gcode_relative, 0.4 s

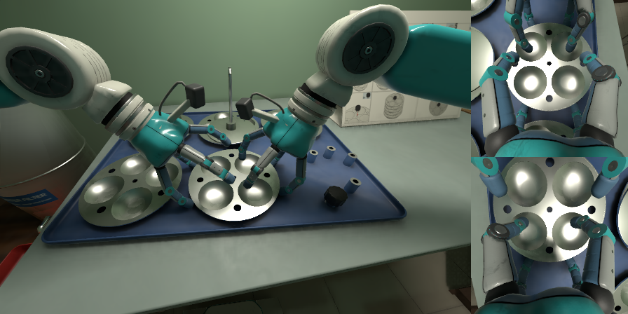R 361 -82 30, 1 39 -92, 70 -66 -27, 85, tips 0 -49 123, 49 0 123, 0 50 124, -50 0 123. L 362 21 45, -1 -63 -78, -72 -54 44, 115, tips 0 64 123, 64 0 123, 0 -65 123, -65 0 123. Base. Head -6 42. Camera 159 -9 257, 74 -8 -67, -10 -99 0

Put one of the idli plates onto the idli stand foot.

T1 G91 G1 X0.2 Y5.2 Z4.1 A8.8 B0.1 C0.1 S85.4
T2 G91 G1 X0.3 Y-2.7 Z5.1 A-9.2 B0.0 C-0.2 S113.6
T2 M100 (ring) 1.2 0.0 -0.2
